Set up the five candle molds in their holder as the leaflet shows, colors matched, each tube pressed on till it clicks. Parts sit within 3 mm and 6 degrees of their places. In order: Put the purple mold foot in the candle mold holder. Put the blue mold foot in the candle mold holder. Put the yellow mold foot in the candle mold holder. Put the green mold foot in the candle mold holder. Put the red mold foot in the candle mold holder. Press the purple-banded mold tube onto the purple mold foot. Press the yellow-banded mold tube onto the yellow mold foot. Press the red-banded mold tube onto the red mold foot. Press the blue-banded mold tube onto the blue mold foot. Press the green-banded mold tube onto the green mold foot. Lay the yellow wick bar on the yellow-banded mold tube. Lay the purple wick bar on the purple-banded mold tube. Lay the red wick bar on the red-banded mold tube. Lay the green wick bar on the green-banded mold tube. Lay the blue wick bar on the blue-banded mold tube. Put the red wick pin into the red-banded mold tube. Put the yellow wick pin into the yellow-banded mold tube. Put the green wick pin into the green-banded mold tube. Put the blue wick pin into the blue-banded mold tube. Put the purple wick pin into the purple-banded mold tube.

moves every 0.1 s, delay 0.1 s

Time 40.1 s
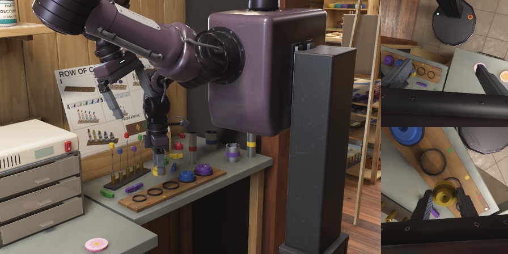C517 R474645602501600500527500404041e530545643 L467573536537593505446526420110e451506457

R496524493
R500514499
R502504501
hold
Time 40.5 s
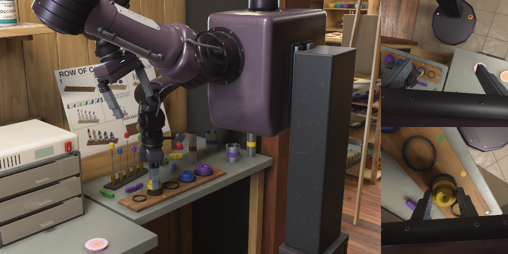C517 R471653598500600500527500404041e525551637 L467573537537593505446526420110e451506457

hold
hold
hold
hold
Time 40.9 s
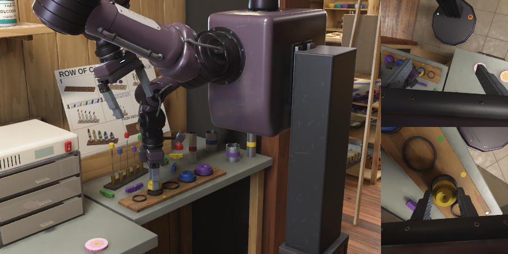C517 R472653598500600500527500404041e525551637 L467573537537593506446526420110e451506457

R502499501
hold
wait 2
R501503500
R501506500
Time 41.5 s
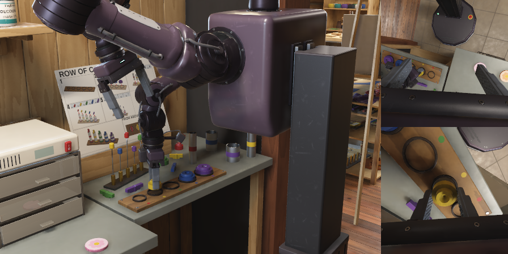C517 R472653598500600500527500404041e525551637 L467573537537593505446526420110e451506457

R502506500
R502506500
R502506500
R501505500
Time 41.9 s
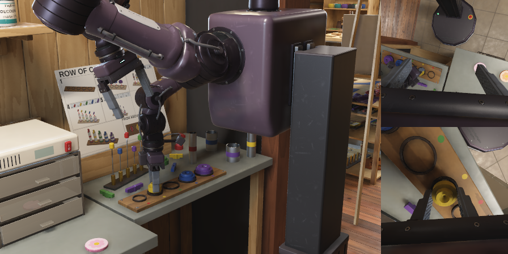C517 R472656598500600500527500404041e525553637 L467573537537593506446526420110e451506457

R501503500
hold
hold
R502500500500500500512
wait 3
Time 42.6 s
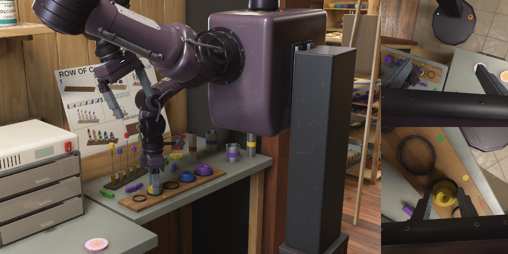C517 R472658598500600500527500404041e525554636 L467573537537593506446526420110e451506457

hold
hold
hold
hold
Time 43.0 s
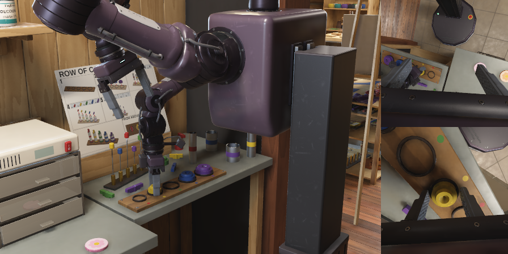C517 R472658598500600500527500404053e525554636 L467573537537593505446526420110e451506457

R501485504500502501513
R501472509500504502500
R502470524500507503500e516482518
R503476539499509504500e523483522
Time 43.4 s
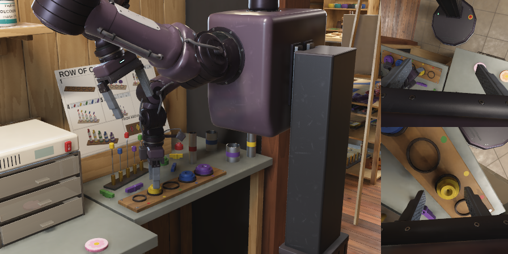C517 R472651601498600500523500403066e527551639 L467573537537593506446526420110e451506457

R502483548499510504500e526488521
R502490551499510504500e526494518
R502496552499510504500e524496515
R502498552500510504500
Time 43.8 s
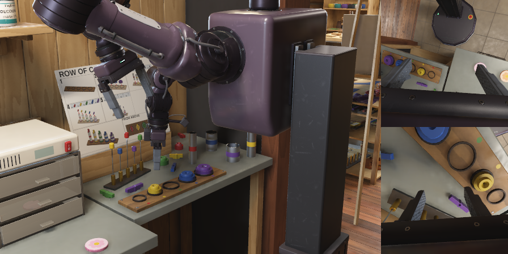C517 R472644622492600499508500400066e538545648 L468573537537593505446526420110e451506457

R502498552500510504500
R502499553501510504500
R502501553501510505500
R502502552500510505500
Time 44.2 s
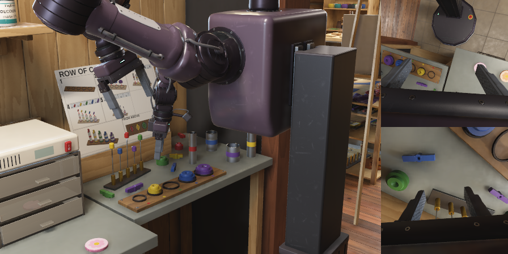C517 R472644646486599501493500400066e548545653 L468573537537593506446526420110e451506457

R503504550501509504500e507501502
R502507546501509503500
R502512534501507503500
R501514520501505503500
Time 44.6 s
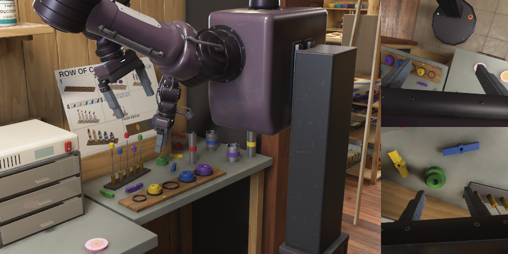C517 R473647667481598504479500402066e552546655 L468573537537593505446526420110e451506457

R501509508
hold
R501499499
hold
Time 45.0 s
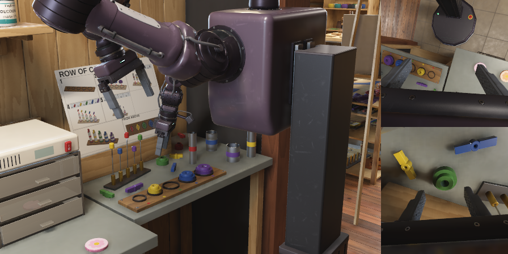C517 R472650670479598505476500403066e553548655 L468573537537593505446526420110e451506457

R501501499500501500500
R501509499
R501518498
R501521498500500499500
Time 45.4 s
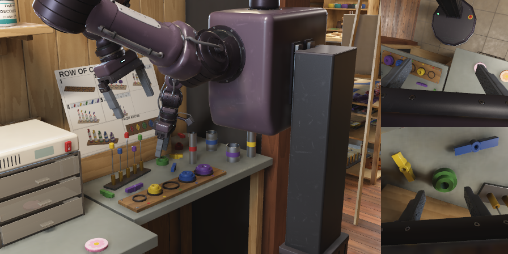C517 R472653670480598505475500403066e552549654 L468573537537593505446526420110e451506457

R501519499
R501511499
hold
hold
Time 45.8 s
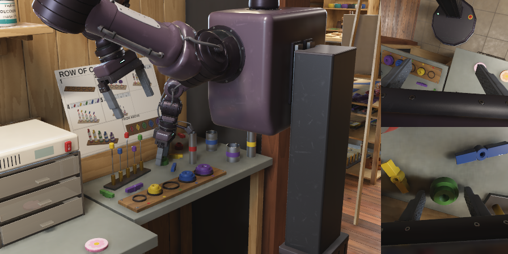C517 R472660670481598505475500403066e550554652 L467573537537593505446526420110e451506457

hold
R501499500500500500460
R501499500500500500460
R501499499500500500460
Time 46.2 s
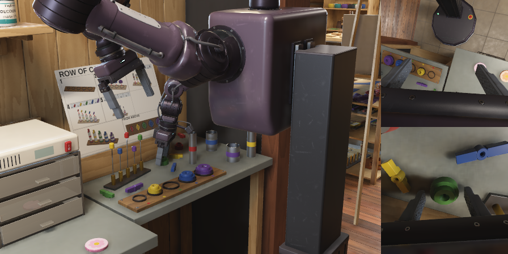C517 R472660670480598505475500403066e549554652 L468573537537593505446526420110e451506457

hold
hold
R502499500500500501460
R501499500500500501490
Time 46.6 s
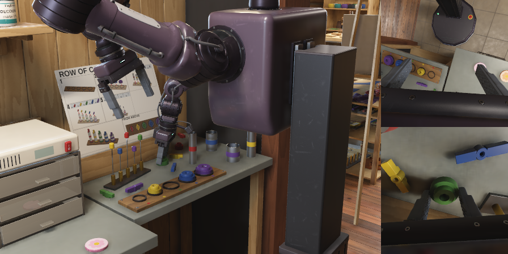C517 R472660670480598505475500403047e549554652 L468573537537593505446526420110e451506457

R501499499500500500490
R501499499500500500490
hold
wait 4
R502486496500498500500
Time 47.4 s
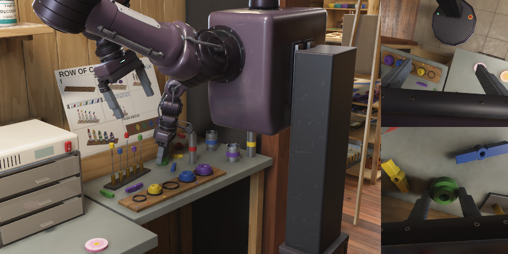C517 R472660670480598505475500403047e550554653 L468573537537593505446526420110e451506457

R503474489500495500500e506483506
R505472475500491500500
R508478460500489499500
R509485453500489500500
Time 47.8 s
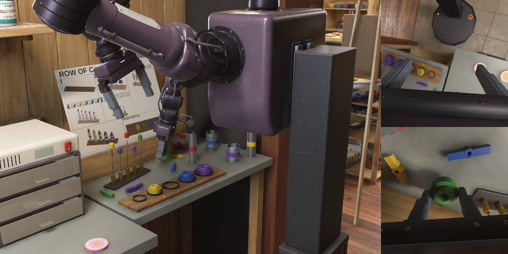C517 R473652665479598504483500402047e554548655 L468573537537593505446526420110e451506457

R510491450499489500500
R509496449499488500500
R509498449500488500500e495498499
R509500448500488500500
